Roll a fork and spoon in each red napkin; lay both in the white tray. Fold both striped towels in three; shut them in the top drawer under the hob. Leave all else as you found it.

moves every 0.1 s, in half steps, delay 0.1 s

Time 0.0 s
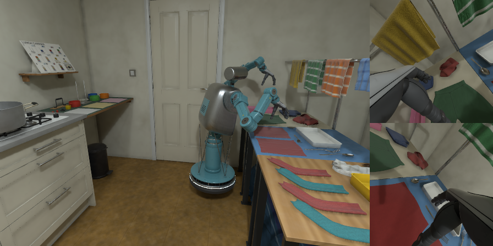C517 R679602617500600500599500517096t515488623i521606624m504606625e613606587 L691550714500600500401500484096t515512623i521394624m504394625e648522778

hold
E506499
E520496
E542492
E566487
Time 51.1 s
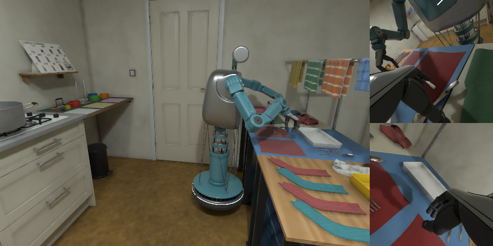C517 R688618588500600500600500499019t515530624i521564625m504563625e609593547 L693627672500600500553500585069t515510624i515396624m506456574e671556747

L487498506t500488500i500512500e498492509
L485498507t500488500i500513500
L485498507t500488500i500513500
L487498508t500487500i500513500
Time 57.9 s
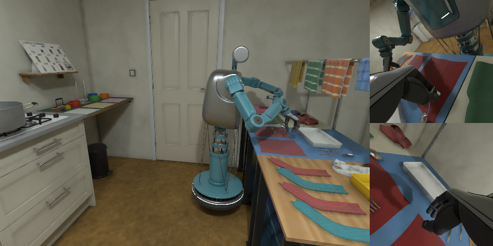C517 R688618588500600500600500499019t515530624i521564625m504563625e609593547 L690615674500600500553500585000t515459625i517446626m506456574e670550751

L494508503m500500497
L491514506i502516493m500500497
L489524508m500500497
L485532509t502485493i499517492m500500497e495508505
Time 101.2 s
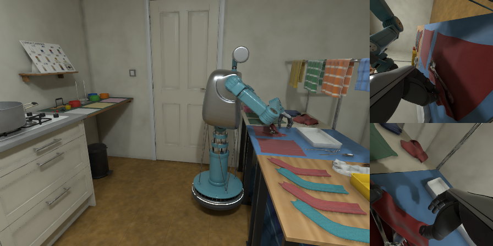C517 R694624624500600500600500507044t515517624i521576625m504577625e634583558 L682625657558581490513503599000t514461625i523452625m505451625e659571756

R506498499500506500500 L519484492501500514500
R504498499 L515488493500498512500
R502500498500502500500 L511492494502498510500
R502500498 L506494497
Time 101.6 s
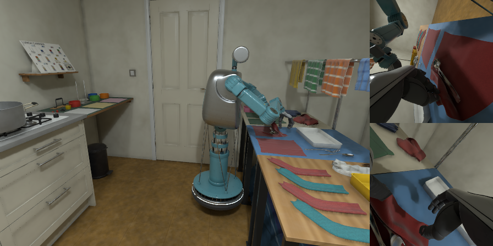C517 R696623623500600500600500503044t515517624i521576625m504577625e635584559 L686622655550586491512504599000t514461625i523452625m505451625e663566754

hold
L500500500
hold
hold
R502500502499500504500t500502500m500499500
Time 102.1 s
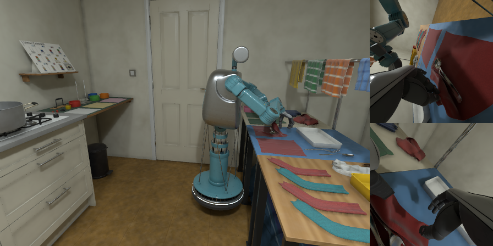C517 R696623623500600500600500503044t515517624i521576625m504577625e635584559 L686621655549587491512503599000t514461625i523452625m505451625e665565753

R503500504499500508500t500508500i500496500m500497500
R505502503499498514500t500502500i500499500m500499500
R505504503500498520500t500508499i500495499m500497499
R505508503500498522500t500497500i500500501m500499500
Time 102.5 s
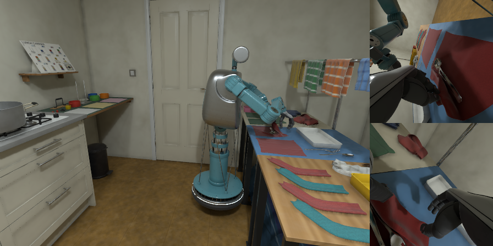C517 R696624623492600499600508504038t515522624i521574625m504575625e637583560 L686621655549587491512503599000t514461625i523452625m505451625e665565753

R507508505498498523500
R505510505498498523500i500502501
R505512505500498522500
R505514505500498520500
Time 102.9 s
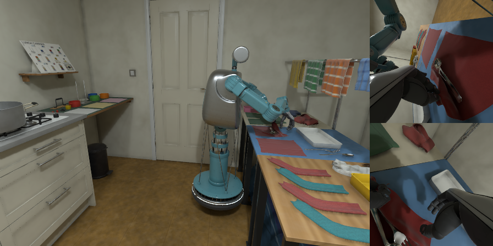C517 R697626625475597498597525505039t515520624i521574626m504574625e641581565 L686621655549587491512503599000t514461625i523452625m505451625e665565753

R505514505498498521500
R501518506498500521500
R499522506500500520500
R499520504499500516500
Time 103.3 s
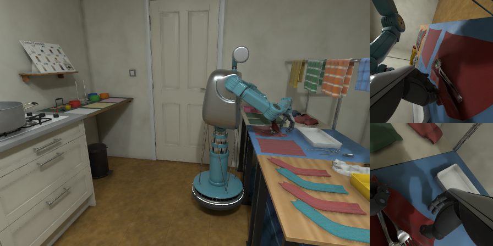C517 R697629626461592497592540505040t515519624i521574626m504574625e644579570 L686621655549587491512503599000t514461625i523452625m505451625e665565753

R498514502498500513500
R498508502
R500504500500500502500
hold
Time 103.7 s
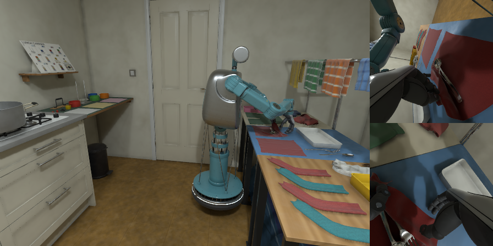C517 R696631626454589497588547505040t515519624i521574626m504574625e646579574 L686621655549587491512503599000t514461625i523452625m505451625e665565753

hold
R490500500
R477500498
R471500497
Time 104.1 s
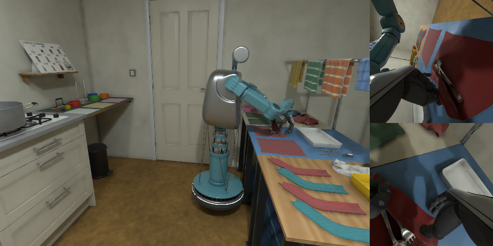C517 R695632626454588497588547505040t515519624i521574626m504574625e645580574 L686621655549587491512503599000t514461625i523452625m505451625e665565753

R471500497
R471500497e490502481
R473500499
R484500499
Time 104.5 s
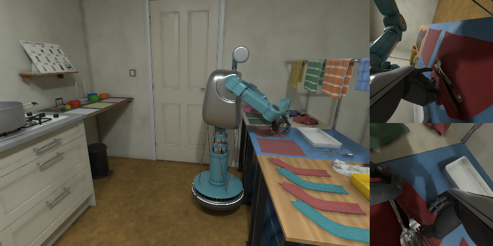C517 R689631626454589497588546505040t515519624i521574626m504574625e643581570 L686621655549587491512503599000t514461625i523452625m505451625e665565753

hold
hold
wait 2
R502500502500500498500t500502501i500496500m500497500
R504502501499500496500t500505501i500494500m500495500
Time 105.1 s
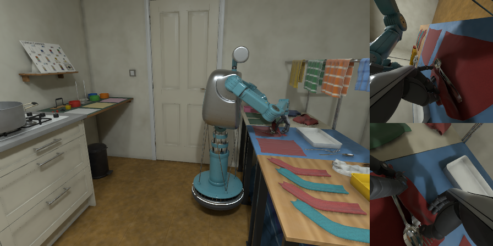C517 R687632625454589497588547505040t515519624i521574626m504574625e642582568 L686621655549587491512503599000t514461625i523452625m505451625e665565753

R506504501501500494500t500505500i500494500m500495500
R506504501501500494500t500505500i500494500m500495500
R504504499t500505500i500494500m500495500
R504504499501500496500i500494500m500495500
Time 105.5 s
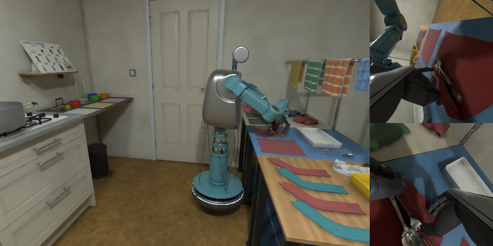C517 R688632626457590497590543505029t515524624i521568626m504569625e642582568 L686621655549587491512503599000t514461625i523452625m505451625e665565753

R506506499501500494500t500505500i500494500m500495500
R504504501501500494500t500505500i500494500m500495500
R504504501499500494500t500505500i500494500m500495500
R506504501499500494500t500505500i500493500m500495500
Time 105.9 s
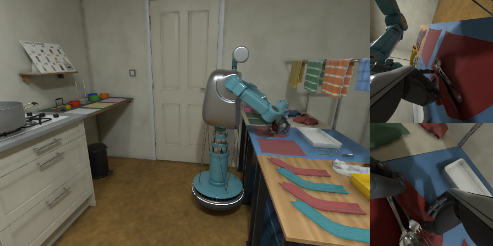C517 R689633626460592498592540506017t515529625i521561626m504562625e641582568 L686621655549587491512503599000t514461625i523452625m505451625e665565753

R506504499501500496500t500505500i500493500m500495500
R504504499501500496500t500505500i500493500m500495500
R504504499501500494500t499506500i500493499m500495500
R504504501499500494500t499506500i500493498m500495500
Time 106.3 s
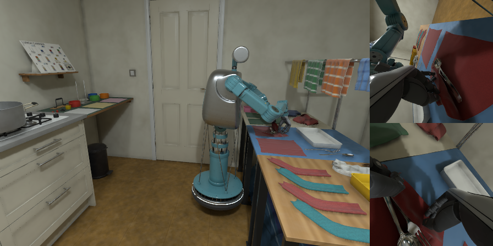C517 R691634626464593498593536506005t516535625i521553626m504556625e640583567 L686621655549587491512503599000t514461625i523452625m505451625e665565753

Rt500506500m500495500
Rt500507500m500495500
Rt500508499m500495500
Rt500508499m500496500
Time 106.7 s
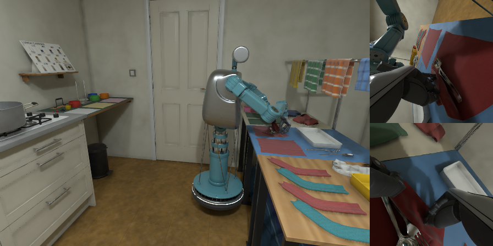C517 R691635626466594497594534505000t515539626i521549625m504551626e640583567 L686621655549587491512503599000t514461625i523452625m505451625e665565753

Rt502515495i499491497m500496498
Rt503527489i498483492m501491495
Rt505537483i497477488m501488493
Rt505535483
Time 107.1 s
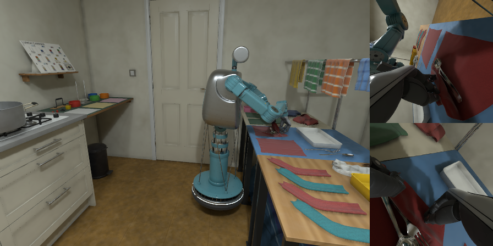C517 R691635626466594497594534505000t514543625i521549625m505548626e640583567 L686621655549587491512503599000t514461625i523452625m505451625e665565753

hold
hold
hold
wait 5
R498494500501500494500
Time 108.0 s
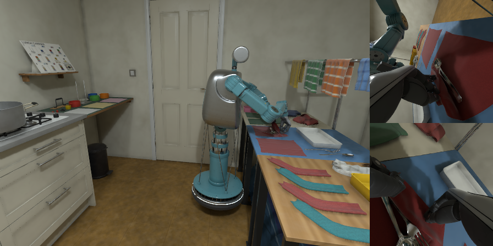C517 R691635626466594497594534505000t513545625i521549625m504547625e640583567 L686621655549587491512503599000t514461625i523452625m505451625e665565753

R496486499502500489500
R492484499502500487500
R492484501502500487500
R492486501500500488500
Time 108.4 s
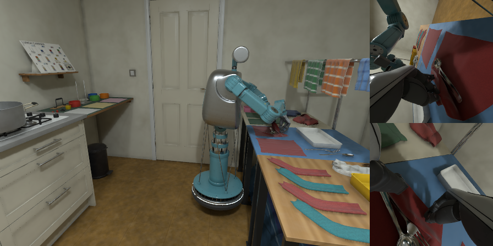C517 R691632626473596498596527506000t513545625i521549625m504547625e639584565 L686621655549587491512503599000t514461625i523452625m505451625e665565753

R494486499500500490500t502498500i500501500m500503500
R496492499501500494500t501497499i500502500m500504500
Ri501502500
Rt500501499i501500500m500501500
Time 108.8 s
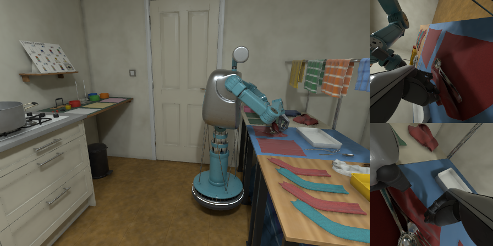C517 R690630626479598499598521506000t514542625i522551626m504550625e637584563 L686621655549587491512503599000t514461625i523452625m505451625e665565753

Rt500504498i500497499m500499500
hold
R502498500500498498500t501502499i500499500m500501500
R504496497500492498500t501493500i501508501m500509500
R503496495501484496500t501483501i500514501m499515501
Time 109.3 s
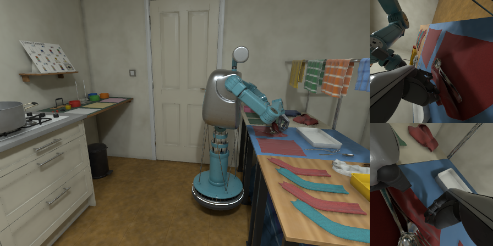C517 R690630626480598499598520506000t514542624i522551626m504551626e637584563 L686621655549587491512503599000t514461625i523452625m505451625e665565753

R503496493501478496500t500480500i500519501m500518500
R502496491501474496500t500485500i499515499m500513499
R504494491503470493500i498508499m501508499
R504494491503468493500
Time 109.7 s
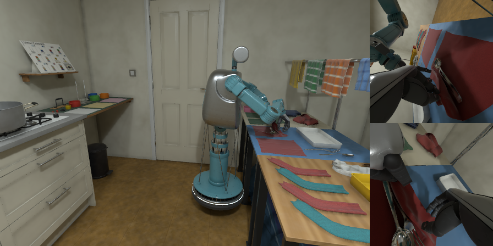C517 R691629625483598496596517521029t514525624i522568627m504568625e636583559 L686621655549587491512503599000t514461625i523452625m505451625e665565753

R504494491503466493500i499501500
R504496491503466493500
R503496493503468493500e493482475
R501496494503468493500
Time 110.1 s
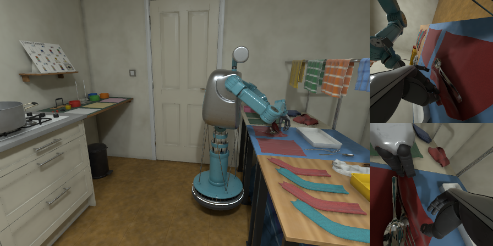C517 R692628623489599495589512544034t515522624i521571626m504572625e634580554 L686621655549587491512503599000t514461625i523452625m505451625e665565753

R501498494503468493500
R499500494503466495500
R499500494504466497500
R501500496504466497500
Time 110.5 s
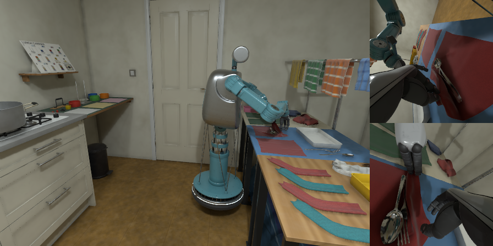C517 R692627621495600495576507565035t515522624i521571626m504572625e633577550 L686621655549587491512503599000t514461625i523452625m505451625e664564753

R501500496504466497500
R499502496502466500500
R499502494502466500500
R499502496502466500500
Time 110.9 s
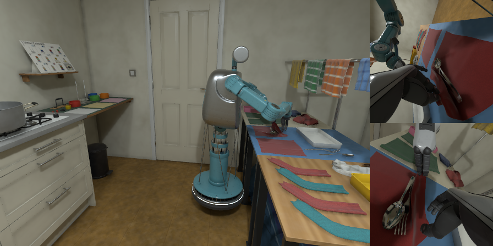C517 R692627620497600496558505582035t515522624i521571626m504572625e633575548 L686621655549587491512503599000t514461625i523452625m505451625e664564753

R499502496504466499500
R500504498504466499500
R500504498502466498500
R500504498502468498500
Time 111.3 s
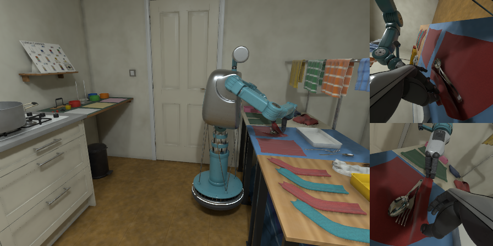C517 R692628620499600498536502593035t515522624i521571626m504572625e634574549 L686621655549587491512503599000t514461625i523452625m505451625e664564753

R500502498502470498500
R500502498502476500500
R500504498502482500500
R500504500500488500500
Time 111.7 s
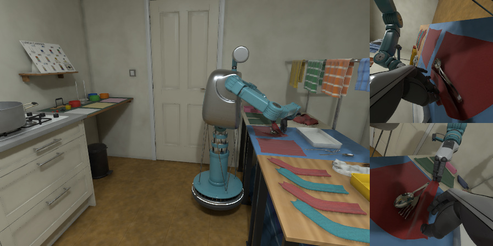C517 R692629619500600500515500599035t515522624i521571626m504572625e636574551 L686621655549587491512503599000t514461625i523452625m505451625e664564753

hold
hold
hold
R502500498500498500500
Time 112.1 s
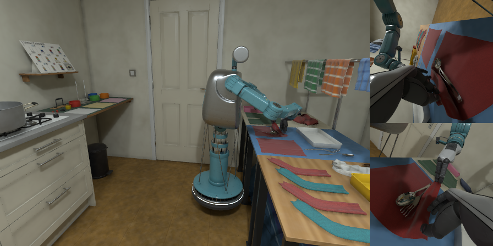C517 R692629619500600500510500600035t515522624i521571626m504572625e637574552 L686621655549587491512503599000t514461625i523452625m505451625e664564753

R505502495500494500500
R507506495500492500500
R507512495500490500500
R506520497500490500500
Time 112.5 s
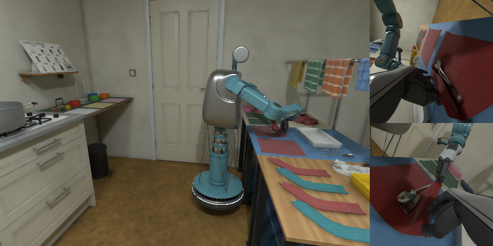C517 R693630618500600500505500600035t515522624i521571626m504572625e638574553 L686621655549587491512503599000t514461625i523452625m505451625e664564753

R502524498500494500500
R500524498
R500518500
R500510500
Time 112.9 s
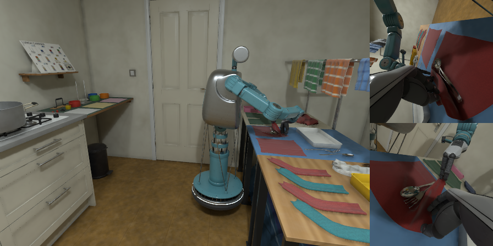C517 R694635618500600500501500600035t515522624i521571626m504572625e638576555 L686621655549587491512503599000t514461625i523452625m505451625e664564753

R500504500
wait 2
Rt501504500i500495500m500496500
hold
Ri500494500m500496501
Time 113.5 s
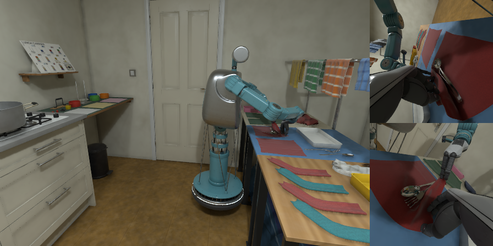C517 R694635618500600500501500600031t515523624i521569626m504570625e638576556 L686621655549587491512503599000t514461625i523452625m505451625e664564753

Rt500503500i500494499m500495500
Rt500503501i500494500m500495500
Ri500495500m500495500
Rt500504500i500495500m500495500
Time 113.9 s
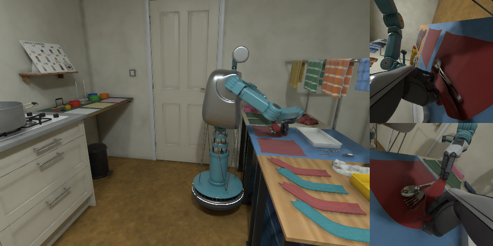C517 R694635618500600500501500600022t515527624i521563626m504564625e638576556 L686621655549587491512503599000t514461625i523452625m505451625e664564753

Rt500506500i500494500m500495500
Rt500506500i500494500m500495500
Rt500505500i500494500m500495500
Rt500506500i500492499m500495500
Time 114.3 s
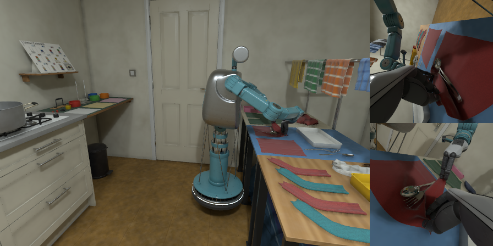C517 R694635618500600500501500600012t515532625i521558626m504558625e638576556 L686621655549587491512503599000t514461625i523452625m505451625e664564753

Rt500506500i500492499m500495500
Rt500506500i500491499m500495500
Rt500506500i500497499m500494500
Rt500506500m500494500
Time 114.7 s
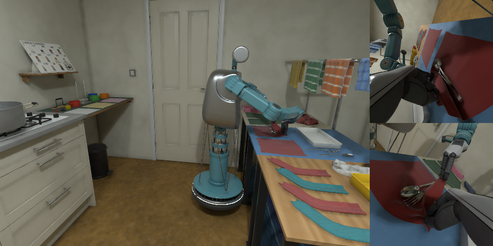C517 R694635618500600500501500600001t515537625i522553627m504553626e638576556 L686621655549587491512503599000t514461625i523452625m505451625e665565753

Rt500507499m500494499
Rt501511497i499491497m500496498
Rt501518493i499486495m500494496
Rt502523491i498483493m501492495
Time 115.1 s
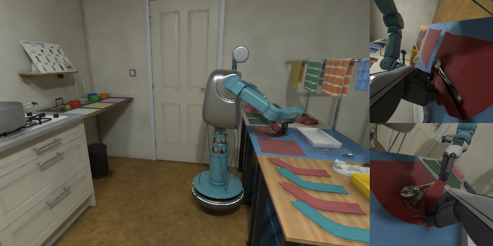C517 R694635619500600500501500600000t515538626i521551626m504551627e638576556 L686621655549587491512503599000t514461625i523452625m505450625e664564753

Rt502523491
hold
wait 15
R498498498500500498500
R495492497499502494500e495490483
